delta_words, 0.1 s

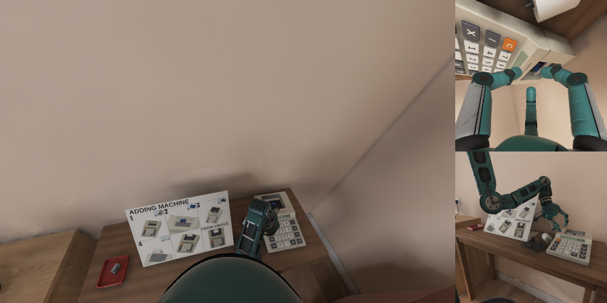R 201 740 304, 31 78 54, -19 -50 84, 36, tips 0 -26 152, 23 13 152, -22 13 152. Base. Head 3 45. Camera 858, 0 70 71, 100 0 0

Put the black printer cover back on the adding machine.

R left 10 down 3 near 12 tipaway 7 cw 11 tipleft 7 close 1t500500500i500500500m500500500 B500500500
